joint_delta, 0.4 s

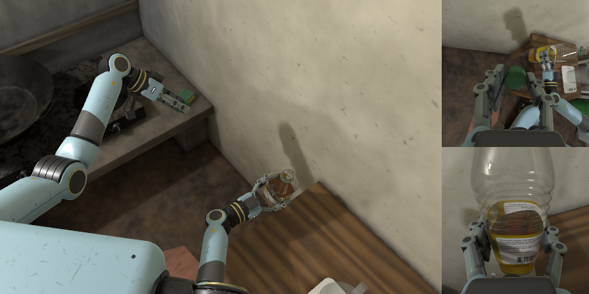R joints 13 -7 67 -108 -53 123, 563 -351 131, 65 -76 -3, -74 -63 -24, 76. L joints 62 -12 52 -145 89 153, 684 -34 326, 14 -70 -70, -69 -58 44, 35. Torso joints 295. Camera -48 -262 1146, 59 9 -80, 15 -99 -1

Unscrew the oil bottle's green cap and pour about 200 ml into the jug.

R380502716680488458490 L499500502499500501491
